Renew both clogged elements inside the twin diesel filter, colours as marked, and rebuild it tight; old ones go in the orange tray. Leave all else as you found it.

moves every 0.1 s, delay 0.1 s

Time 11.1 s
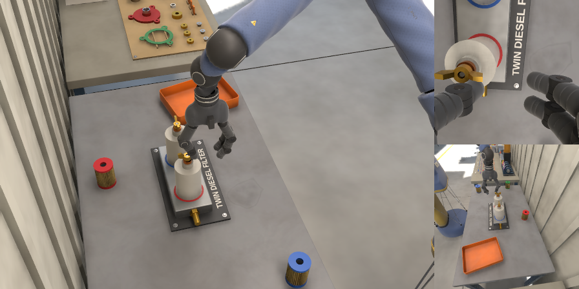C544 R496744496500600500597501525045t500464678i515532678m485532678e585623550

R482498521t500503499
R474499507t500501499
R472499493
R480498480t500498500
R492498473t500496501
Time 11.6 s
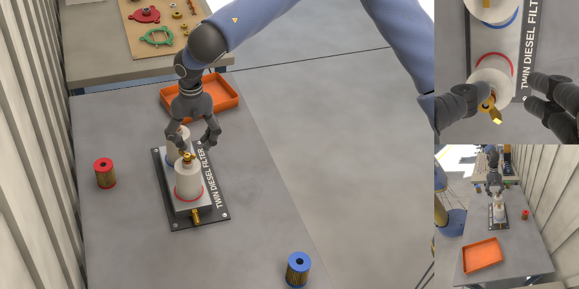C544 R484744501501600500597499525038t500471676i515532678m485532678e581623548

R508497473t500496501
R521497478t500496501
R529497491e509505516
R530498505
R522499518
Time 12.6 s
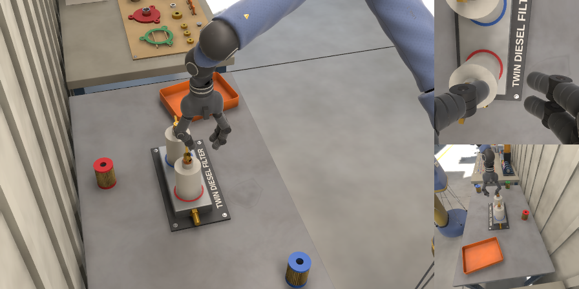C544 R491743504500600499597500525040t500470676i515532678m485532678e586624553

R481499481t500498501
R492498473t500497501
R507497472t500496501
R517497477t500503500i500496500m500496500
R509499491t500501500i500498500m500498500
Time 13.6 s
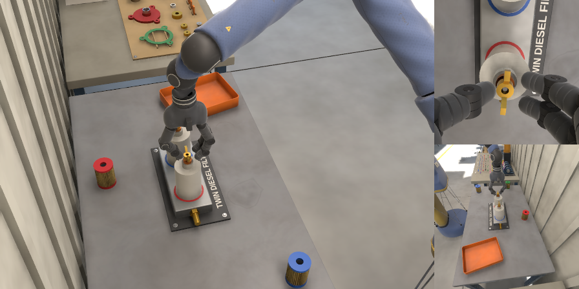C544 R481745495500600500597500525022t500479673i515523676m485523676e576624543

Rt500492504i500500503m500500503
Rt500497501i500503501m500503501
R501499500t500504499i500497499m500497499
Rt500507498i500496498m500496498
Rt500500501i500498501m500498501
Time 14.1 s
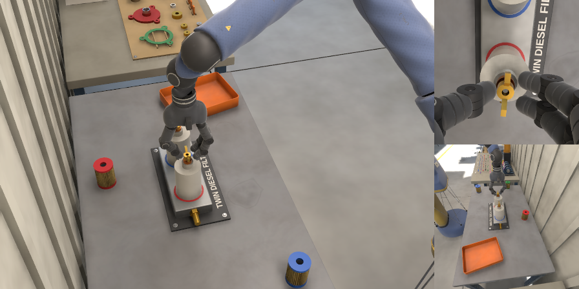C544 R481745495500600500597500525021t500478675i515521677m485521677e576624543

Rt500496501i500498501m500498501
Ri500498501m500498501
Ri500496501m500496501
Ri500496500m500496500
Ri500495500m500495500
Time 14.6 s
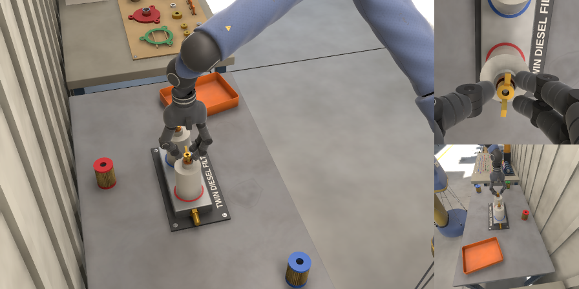C544 R481745495500600500597500525019t500475676i515517678m485517678e576624543

Ri500495500m500494500
Ri500495500
Ri500495500m500495500
Ri500495500m500500499
Rt500503499i500497498m500496498
Rt500509498i500493497m500492497
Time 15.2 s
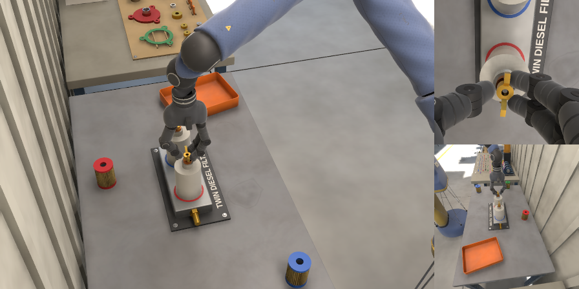C544 R482745495500600500597500525014t500475676i515511679m485513678e576624543

Rt500514495i500490494m500488495
hold
Rt500511496i500488495m500488495
R501498499500497500500i500489496
R501498499500484500500i500490496m500488495
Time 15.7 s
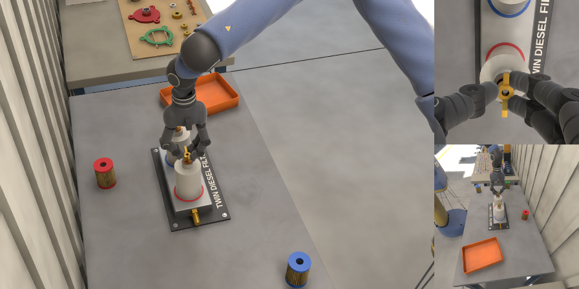C544 R482745495500600500597500525008t500480675i515509677m485511678e576624543

R501498499500470500500
R501498499500463500500m500488495
R501498500499462501500e500495493
R502498500499462501500e498506504
R502498500500465500500
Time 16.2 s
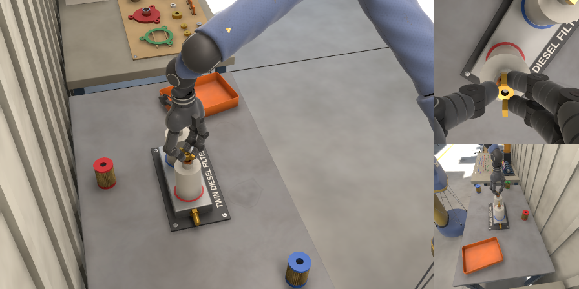C544 R481745495500600500566500575007t500480675i515508677m485511678e577619539

R501499500500478500500t500511496i500493497e496502498
R502498498
R502498499500499500500t500509497i500495498m500490496
Rt500508498i500496499m500491497
R502497499t500510496i500494498m500489496
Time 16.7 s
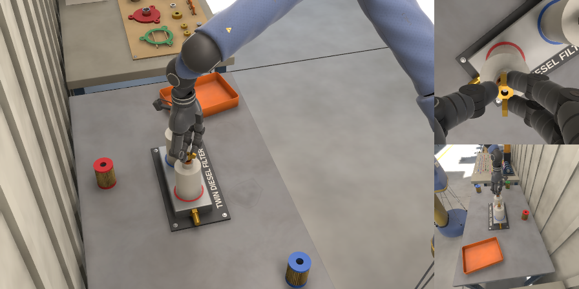C544 R481745495500600500543500590008t500479676i515508677m485511678e577620539

R502489499t500507498i500496499m500491497
R503479500t500509497i500495498m500490496
R506470501500501500500t500507497i500496498m500491496e506501508
R511469502500503500500t500508497e508505515
R521482507500505500500t500509496i500495498
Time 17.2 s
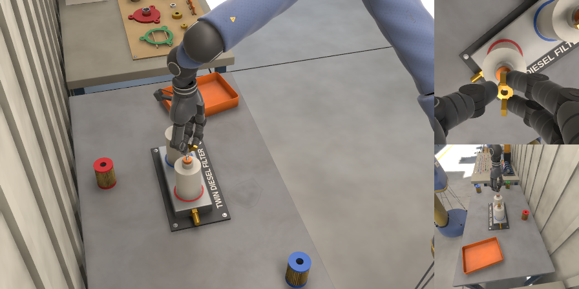C544 R483736496500600500545500590008t500479676i515508677m485510678e580618540

R530496509500507500500t500511496m500490496
R537512511500509500500t500513495i500494497m500489495
R541525512501510499500t500512495
R539534512501510499500t500511496i500495498m500490496
R536538511500509500500t500506498i500493498m500493498
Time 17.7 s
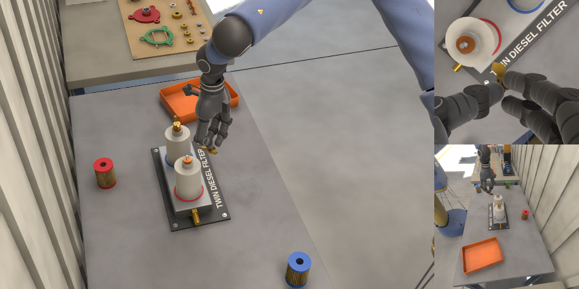C544 R501741501500600500558500582000t500488672i515504675m485503674e591623555

R533541510500508500500
R525533507500506499500t500496504i500504503m500505503
R512516502i500505503m500505503
Rt500498504m500505503
R501497499t500502501
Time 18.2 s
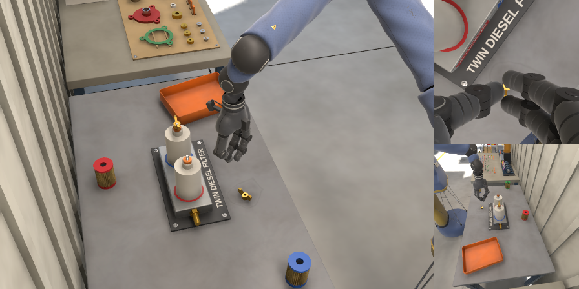C544 R512758505500600500566500575000t500485676i515505677m485505677e594635568

Rt500504501
Rt500505500
R501497500t500496500i500509500m500509500
R501490499t500486500i500518500m500517500
R501482499t500477500i500523500m500523500
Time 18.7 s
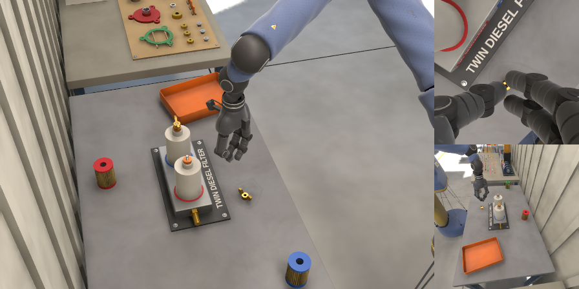C544 R512757505501600500566500575000t500487677i515510678m485510678e594635568

R500473498500501500500t500474500i500526500m500528500
R496467498500503500500t500473499i500529500m500529500
R488465495500507500500t500478500i500524500m500524500
R481469492500511500500i500516500
R476475492501514500500
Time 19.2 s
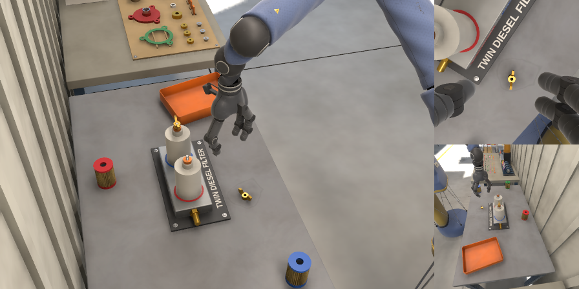C544 R508741503500600499572500570074t500450677i515547678m485547678e597628564

R475480492501515500500
R475484491500514501500
R475488491500514501500
R475491491500515501500
R475495491500514501500
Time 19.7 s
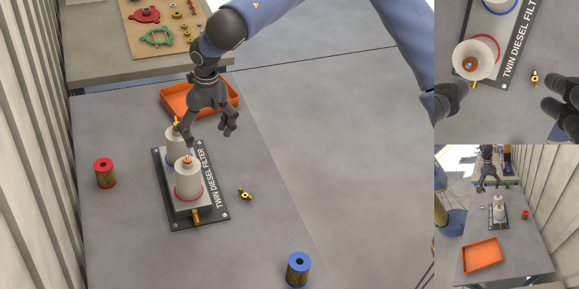C544 R494733499500600500588500547082t500447677i515552678m485551678e589623553

R476501492500514501500
R478508492500513500500
R484516494500510500500
R491523497500506501500
R498531499
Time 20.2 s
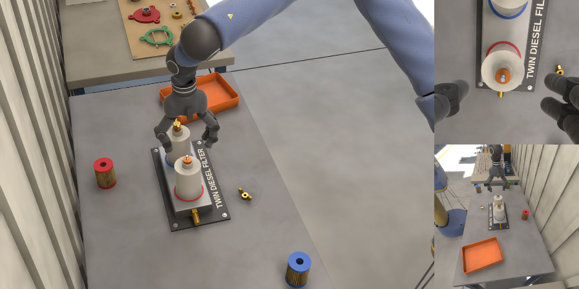C544 R482738496501600500596499526082t500447677i515552678m485551678e578624545

R501536500
R502536500
R502531499
R502521499
R501511499t500506500i500494500m500494500
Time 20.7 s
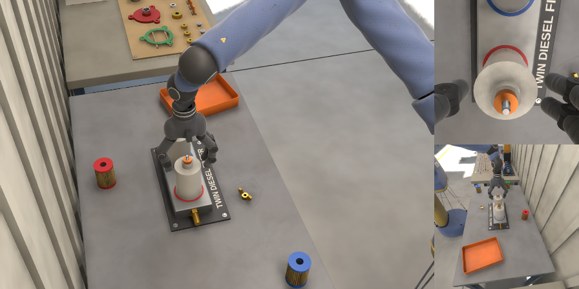C544 R481757495500600500597500525082t500447677i515552678m485552678e572633548

R502504500t500512500i500488500m500488500
R502501500i500488500m500488500
Ri500488500m500488500
Rt500502499i500499500m500499500
Rt500510498i500495499m500493499
Rt500519496i500490498m500488498
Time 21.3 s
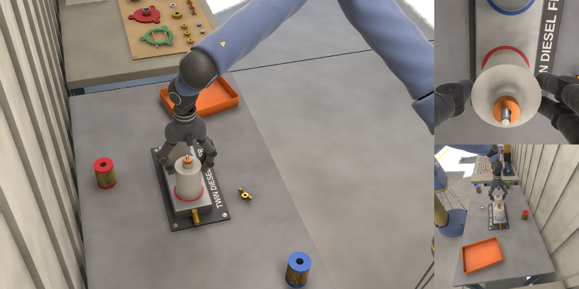C544 R481759495500600500597500525068t500453677i515542678m485544679e571635549

Rt500523495i500486497m500484497
Rt500521496
Rt500522496i500485498m500483497
hold
R502499499
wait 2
R502489499
R502478499
R502463499e507490498
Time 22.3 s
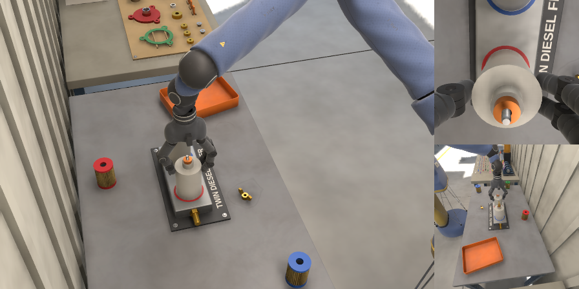C544 R481758495500600500597500525065t500455677i515542678m485544678e571634548

R502451499
R501445499
R501444498
R501446498
R499448499
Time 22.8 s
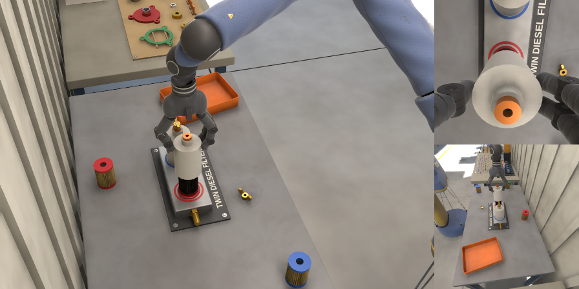C544 R482734495500600500597501525065t500455677i515542678m485544678e578624545

R496456498
R492467497
R483485495
R474501492
R467518491
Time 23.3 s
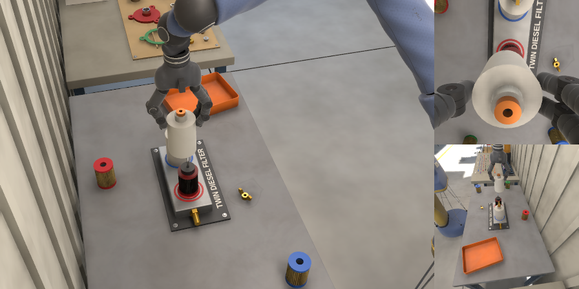C544 R477714494500600500597500525065t500455677i515542678m485544678e580614535

R464528490
R466535491
R469537491
R471539492e466531490
R473541492e467533491
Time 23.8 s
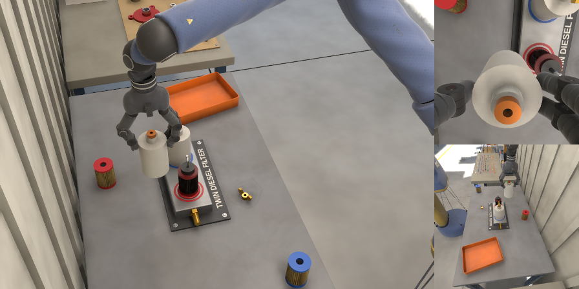C544 R456733489501600501597499525065t500455677i515542678m485544678e559626521

R475544493e470532490
R478545494e472531490
R483546495
R488545496
R494537498
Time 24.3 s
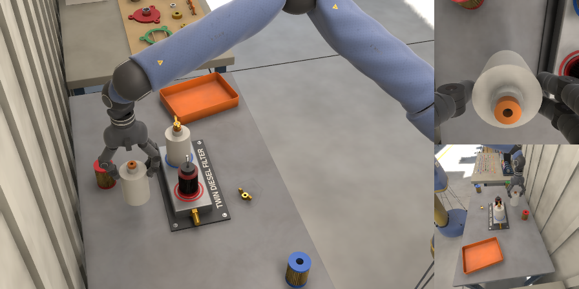C544 R444756486501600501597499525065t500455677i515542678m485544678e548638516

R499527500
R502516500
R502508499t500516497i500489498m500487498
R502503499t500505499i500496499m500495499
R502502500t500499500i500501500m500501500
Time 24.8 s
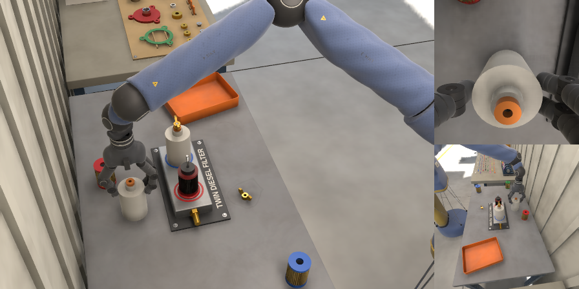C544 R442770485500600501597500525065t500455677i515542678m485544678e543645517

Rt500498500i500502500m500502500
Rt500497500i500503500m500503500
Rt500496500i500504500m500504500
Rt500494500i500508500m500507500
Rm500505500
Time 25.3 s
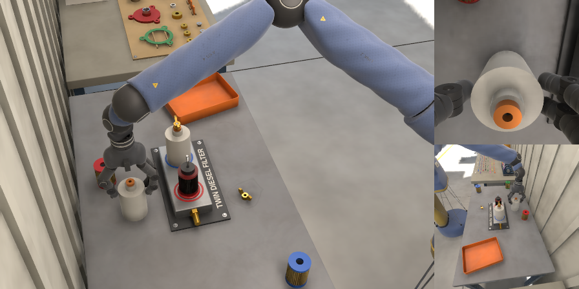C544 R442771485500600500597500525074t500450677i515546678m485548678e543645517

Rt500497500m500503500
Ri500502500
hold
hold
R501487500
R501476500
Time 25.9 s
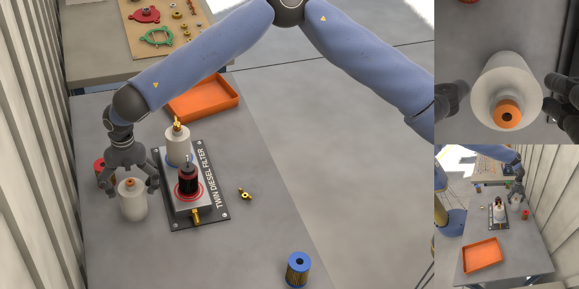C544 R442769486500600500597500525082t500447677i515551678m485552678e544644517

R502463499
R503454499t500504500i500496500m500496500
R508451501t500505500i500495500m500495500
R516454503t500505500m500495500e513483503
R528458507t500505500i500495500m500495500e519483514
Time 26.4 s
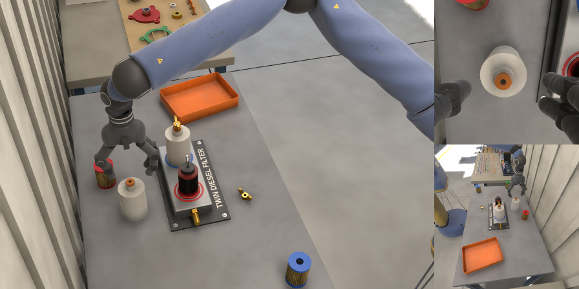C544 R444749486499600500597501525076t500450677i515548678m485548678e549635516

R537462510t500505500i500495500m500495500
R544466511t500503500i500498500m500498500
R548471511t500509499i500493499m500493499
R550479512t500503500i500497500m500497500
R549487512t500509499i500493499m500493499
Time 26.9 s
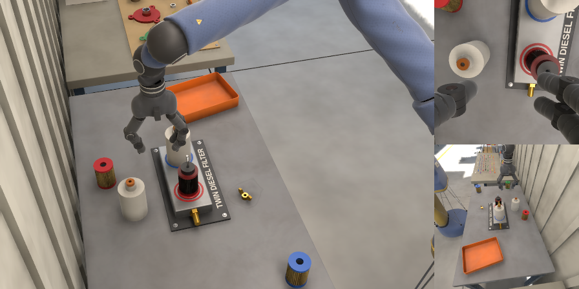C544 R466731491498600500597502525062t500458676i515542678m485542678e567624531

R541500511t500497500i500502500m500502500
R530511507
R516517504
R506516501
R503510499
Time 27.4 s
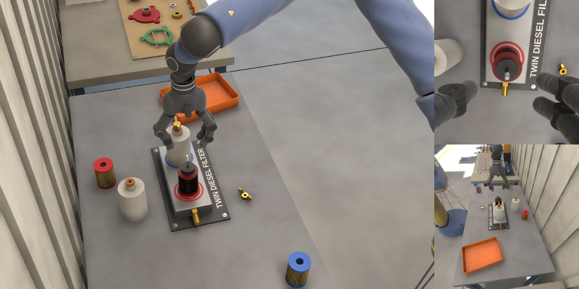C544 R481736495499600500597500525063t500457676i515542678m485542678e577625545

hold
hold
hold
R501506500
R500516499
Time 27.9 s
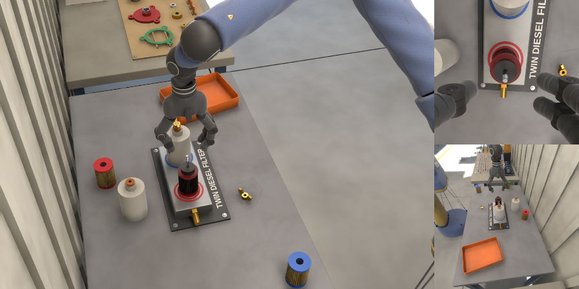C544 R482737495500600500597500525064t500456676i515542678m485543678e577625546

R501527499
R501534500
R502536500e486524509
R502534500
R502525500
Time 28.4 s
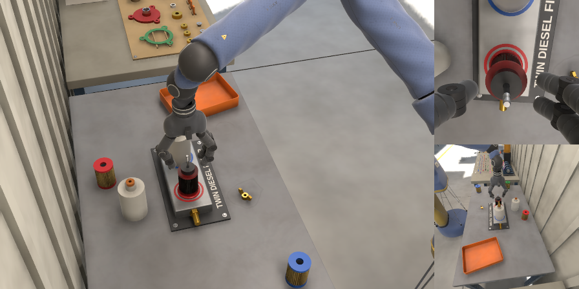C544 R481757495500600500597500526064t500456676i515543678m485543678e571635549

R502515499t500504500i500496500m500496500
R502506499t500512500i500488500m500488500
R502501500
Rt500499500i500488500m500489500
Rt500501500i500501500m500500501
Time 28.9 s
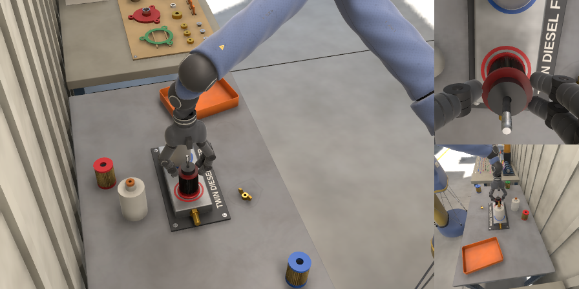C544 R481761495500600500597500525050t500462677i515534678m485535678e570637550

Rt500507498i500498499m500498499
R501499499t500514498i500497499m500496499
Rt500515497i500493498m500492498
Ri500492498
Ri500491498m500490498
R502493500
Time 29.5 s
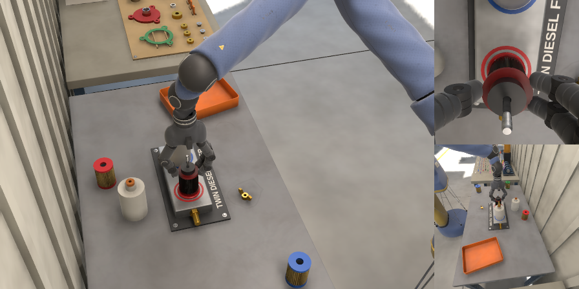C544 R481762495500600500597500525049t500463676i515534678m485535678e570637550

R502484500
R502470499m500491498
R502456499
R501447499
R501444499
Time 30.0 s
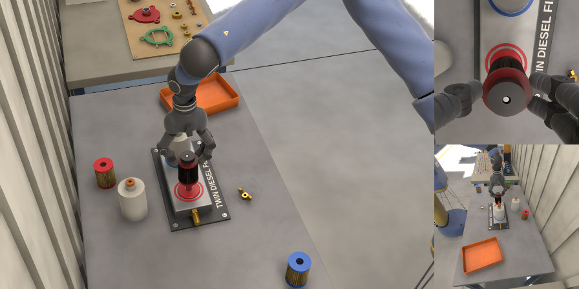C544 R481747495499600500597501525049t500463677i515534678m485535678e574632549

R501445499
R500449499
R501458505
R503467514
R505477528
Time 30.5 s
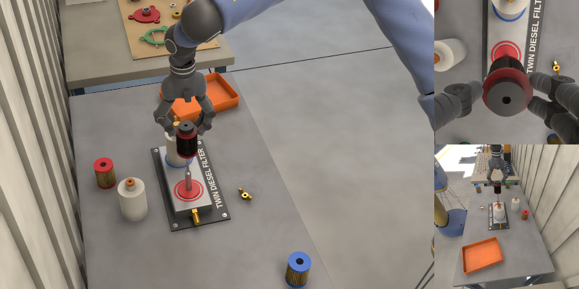C544 R482721497500600500597500525049t500463677i515534678m485535678e582619542

R506486542e516491506
R508494551e518493509
R509498552e515501515
R509503553e512508518
R508507553e510509518
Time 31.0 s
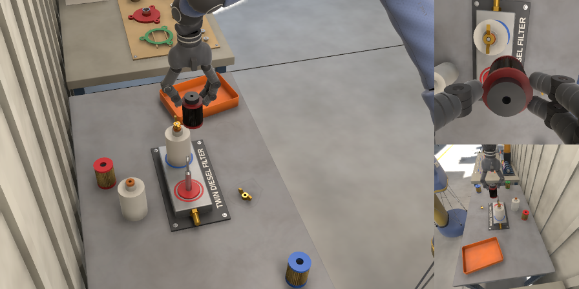C544 R485717522500600499597500525049t500463677i515534678m485535678e592615548

R508509552
R508510551
R508512551
R508513552
R508514551
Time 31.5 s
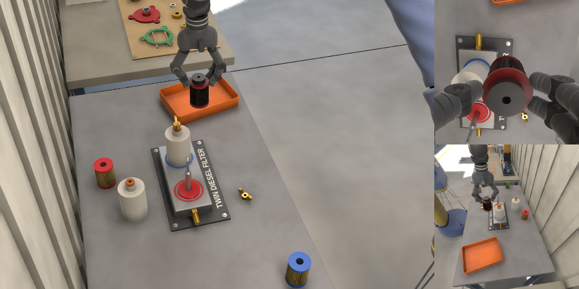C544 R489725551500600499597500525049t500463677i515534678m485535678e599620558

R508516550
R508518550
R508518550
R508520548
R507522547
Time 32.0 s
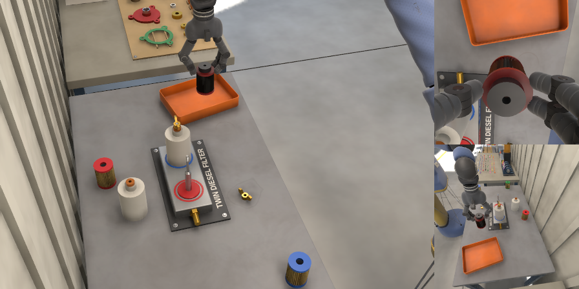C544 R493735579500600499597500526049t500463677i515534678m485535678e603626566

R507524547
R508526546
R507528543
R507532540501501501500
R506536535
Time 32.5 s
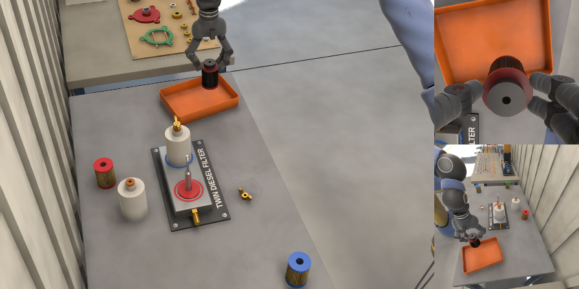C544 R497751604501600499597500525049t500463677i515534678m485535678e602636573

R506540528
R504537519
R503530508
R502519501
R501510499
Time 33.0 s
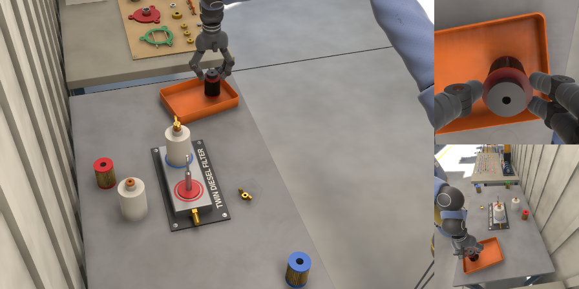C544 R498771615500600500597500525049t500463677i515534678m485535678e600647580

R501505498t500506499i500496499m500495499
Rt500499500i500499500m500499500
R501500499t500498500i500502500m500502500
Rt500498500i500503500m500503500
Rt500497500i500504500m500504500
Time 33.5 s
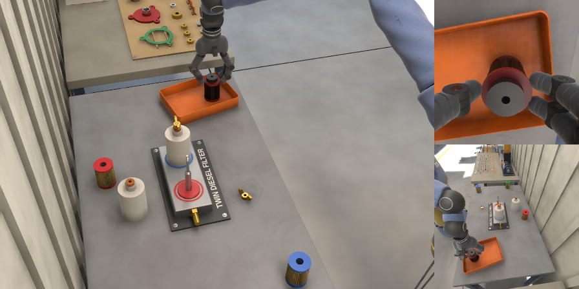C544 R498774615500600500597500525053t500460677i515535678m485536678e600649581

Rt500494500i500507500m500506500
R502498500t500495500
Rt500497500m500504500
hold
R501493499i500502500
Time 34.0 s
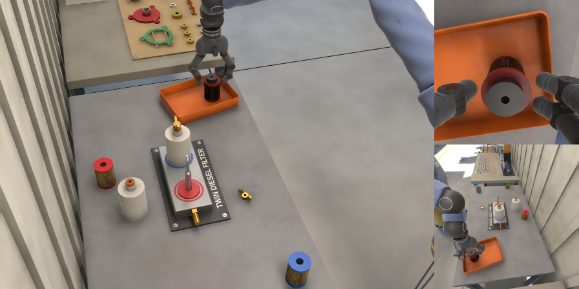C544 R498774615500600500597500525064t500455677i515542678m485542678e600649581

R501484499m500501500
R501472498
R501460497e498489492
R496455492500502500500
R488457483500505500500
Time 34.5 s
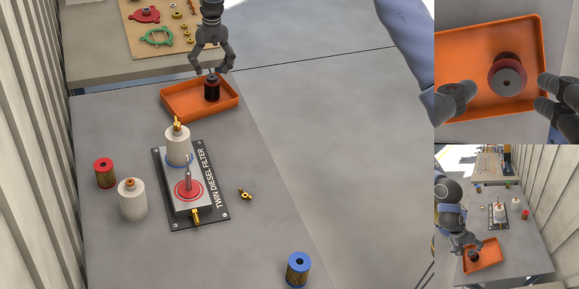C544 R498761614500600500597500524065t500455677i515543678m485543678e601644578

R480464473500507500500
R475472465499509500500
R472478461499511500500
R471483460500512500500
R470487459500512500500e467498476
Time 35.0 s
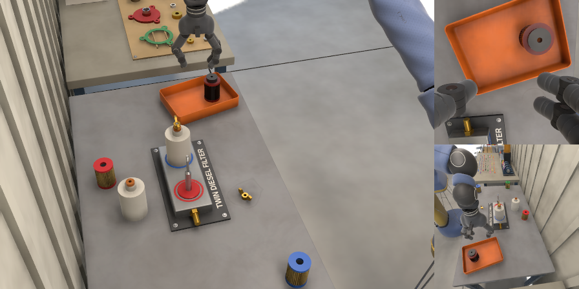C544 R484744598500600500600500508065t500455677i515543678m485543678e594637570

R470490458499512500500e466496472
R469492457499512500500
R469494457500512501500
R469496457500513501500
R469497457499513501500
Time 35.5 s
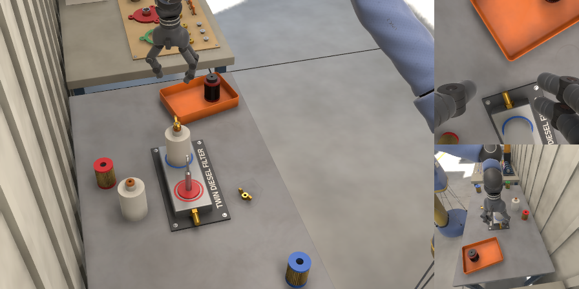C544 R466741575500600501599500484065t500455677i515543678m485543678e578635556

R469498457499512500500
R470500458500512500500
R470502457500512501500
R470503457499512501500
R470504459499512501500
